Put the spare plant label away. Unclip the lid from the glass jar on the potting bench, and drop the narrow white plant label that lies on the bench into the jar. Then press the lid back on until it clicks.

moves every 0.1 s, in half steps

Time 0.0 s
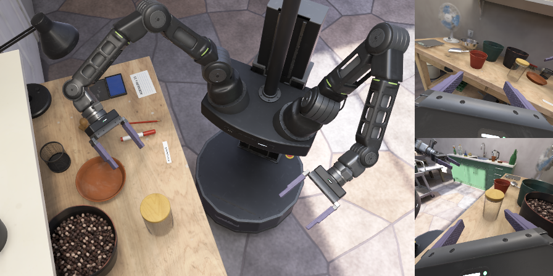C561 R445792397561548437442472423110e463731492 L572791352423534445441497580110e637718456

R502498501 L502500501
R505504498501502498500 L497500503501502496500
R508514490503506499500 L488500504503504493500
R516532480506514496500 L471500504506510485500
R525550469511522493500 L453502506510516478500
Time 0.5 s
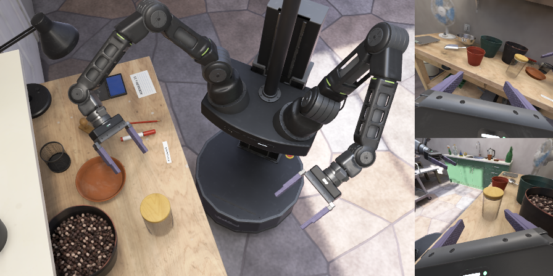C561 R447797394558548434436476427110e464730492 L567791353424542451445499584110e636718456

R528560459514526492500 L429500507511518476500
R532564456514528490500 L407496508507518481500
R532566454512528490500 L396490510504518489500
R532566454512530490500 L391488510503518493500
R532562454514528492500 L391486510500518494500
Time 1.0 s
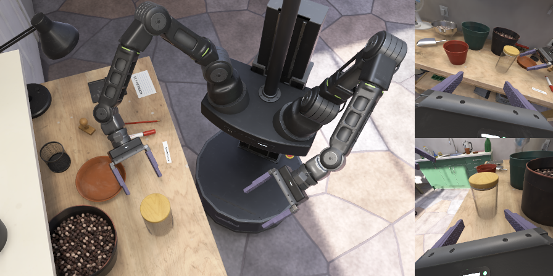C561 R455814382545552427419491442110e463731489 L542790354424555466459500591110e631715444

R528556453514528492500 L394486509500516496500
R524542460511522493500 L394486509501516498500
R517526472508514495500 L391486510501516498500
R508512484503508497500 L391486510501516498500
R504504495500504500500 L393484511501516498500
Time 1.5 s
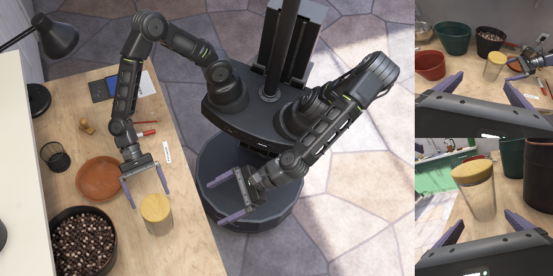C561 R460825373536556425410500457110e461733485 L509787356422559480475501597110e622716426

R502498501 L394486509501516496500
L392490508501518496500
L395498507501518498500
L399510507501516498500
L421518504499512497500
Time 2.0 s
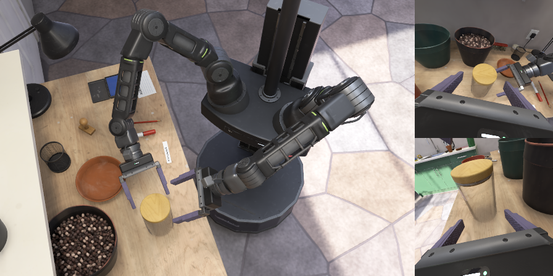C561 R460825373535556425410500457110e461733485 L480787358422562493491500600110e603721409

L454522502499508497500
L481516499500504500500
L494508500
hold
L502498501
L502498501
hold
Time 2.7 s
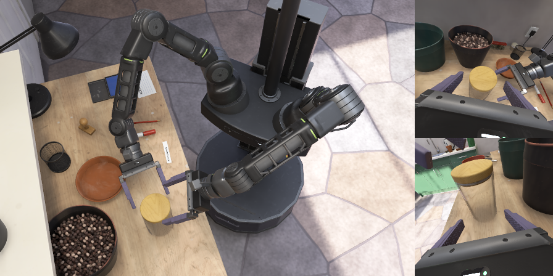C561 R460825373535556425410500457110e461733485 L475790358422562495494500600110e597724404

hold
hold
hold
R504496501 L506496502
hold
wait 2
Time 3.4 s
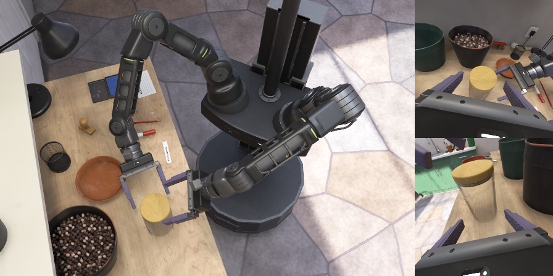C561 R460824373535556425410500457110e461733485 L475790358422562495494500600110e597724405

R509502488 L493506502
R516506476 L485512501
R520510463 L478518500
R523512455 L477520500
R525512452 L475520499
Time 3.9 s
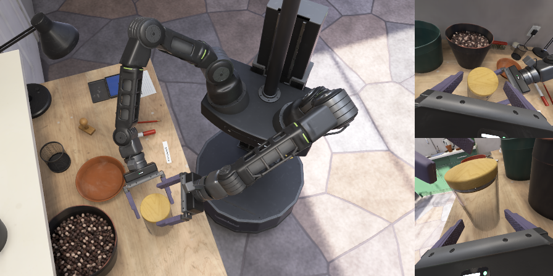C561 R464827365536556425410500457110e458736480 L470794358422562495494500600110e593726402

R525512452 L474520501
R521510461 L478518502
R517506472 L482514502
R508502486 L492506499500500500500
L500500500
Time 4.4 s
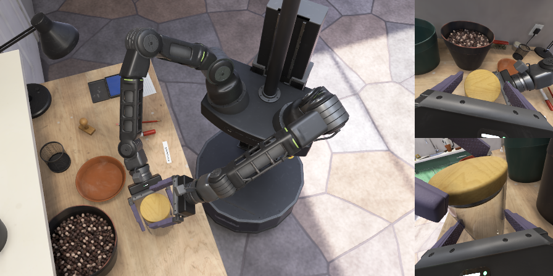C561 R468830355535556425410500457110e456740473 L464798358422562496494500600110e588729400

R502498501
hold
R504498501500500500460 L502498501500500500460
R504498501500500500460 L502498501500500500460
R502498501500500500460 L504498501500500500460
hold
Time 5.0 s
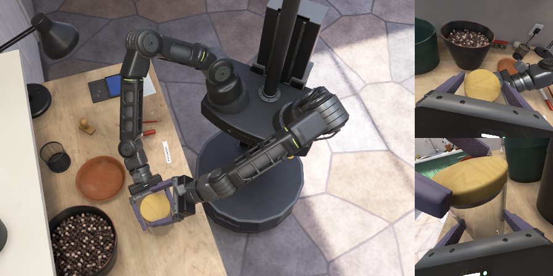C561 R469830355535556425410500457098e456740473 L464798358422563496494500600097e588729400

R501498503500500500460 L502498501500500500460
R503498503500500500460 L502498501500500500460
R503498503500500500490 L502498501500500500490
R504500501500500500490 L502492501499500502490
R504500501500500500490 L502484501499500502490
R503502503 L502472501
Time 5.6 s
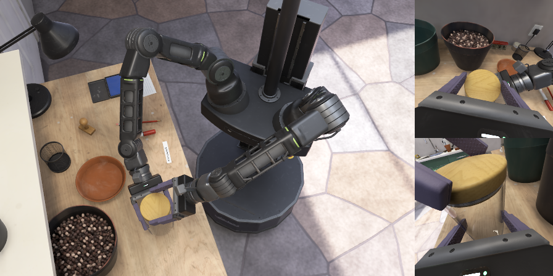C561 R468830355535556425410500457093e456740473 L464797358422562496494500600092e588728400

L502472501
L501468503
R503498503 L501466503
L504478501
hold
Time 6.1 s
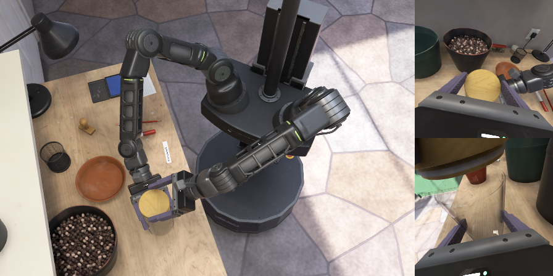C561 R468830355535556425410500457093e456740473 L464790358422562496494500600092e588726403

L502496501500500500500
hold
hold
R502498501500500500517
hold
hold
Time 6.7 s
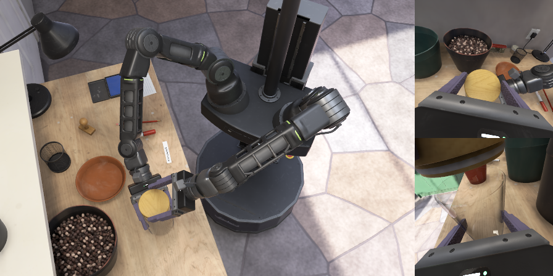C561 R468830355535556425410500457093e456740473 L464790358422562496494500600092e588726403

hold
hold
hold
R503498503 L506498500
R496498516506500502500 L520498499
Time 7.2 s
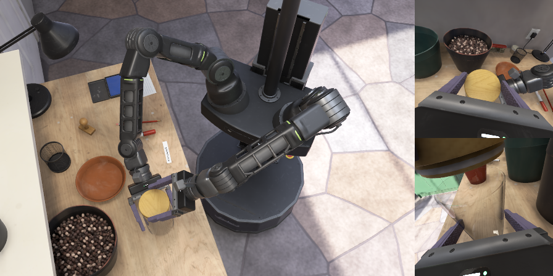C561 R468830355535556425410500457110e457740473 L464790358422562496494500600092e588726403

R488496532511500506460 L536496495500498500500
R479494554520500510460 L557492490500496500500
R472496575529500513460 L574492485500494500500
R481500583533502515500 L580492486500494500500
R494504583536504513460 L580492486500494500500
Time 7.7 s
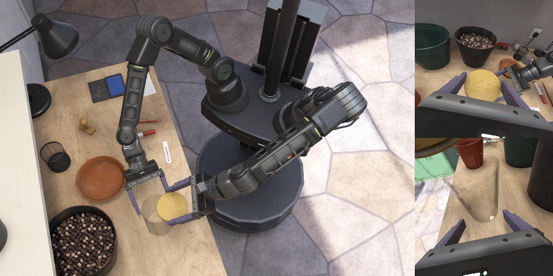C561 R463829371529573438409500458098e468728477 L480789354422562492490500599092e600722406

R506508581536506513460 L578492485500496500500
R515512578536508513460 L577492484501496498500
R522512579536508512460 L563494487501496498500
R522512577536508512463 L543496493500496500500
R520512576536510513500 L522496498
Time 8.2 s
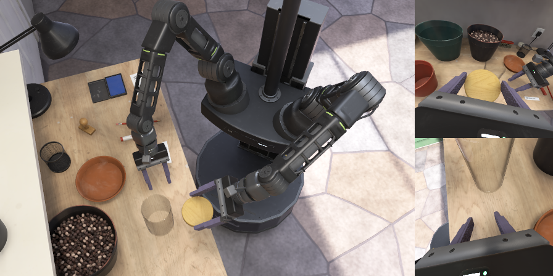C561 R466832393516592464406502465053e479720482 L498787351423562489486500599092e611719412

R522510579536510513500 L508498501
R522510579536508512500
R520510578536508512500
R518514571532508512500
R516516560526506510500
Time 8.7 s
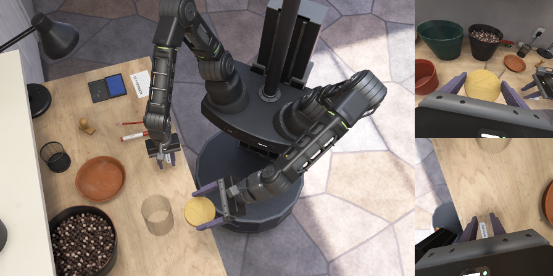C561 R471835411504599490404501473034e484717484 L499787351423562489486500599092e611719413

R511520534515504506500
R506520513
R503512503502500501500
hold
hold
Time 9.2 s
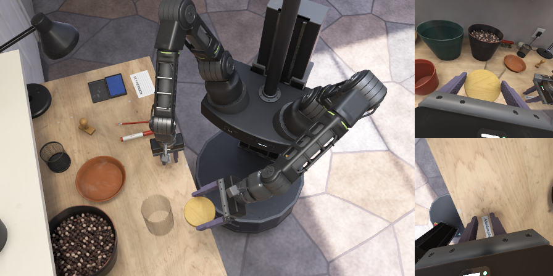C561 R473840417500600500403500476034e484718482 L499787351423562489486500599092e611719413

hold
hold
hold
R499500502
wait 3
R500500500
R498502499500500500480
R497502501
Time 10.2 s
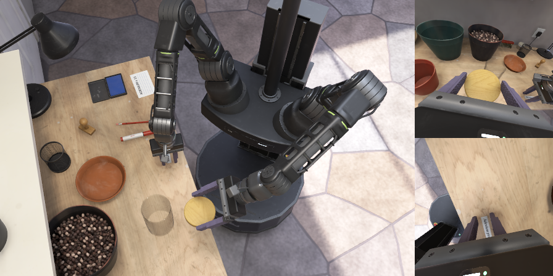C561 R472840417500600500403500476034e484718481 L499787351423562489486500599092e611719413

hold
L499498502
hold
hold
hold
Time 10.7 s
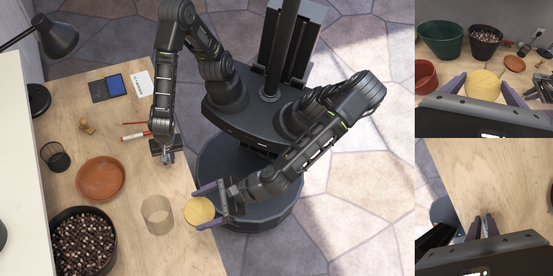C561 R472840417500600500403500476017e484718481 L499787351423562489486500599092e611719412

hold
R504502501500498500500
R506502500500494500500
R511502498500486500500
R519502494500476500500
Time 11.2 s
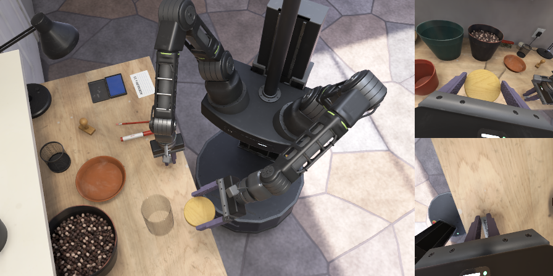C561 R473840417500600500405500468017e484718481 L499787351423562489486500599092e611719412

R524502492500468500500
R527502491500464500500
R527502491500462500500
R527502491500462500500
R527502491500462500500
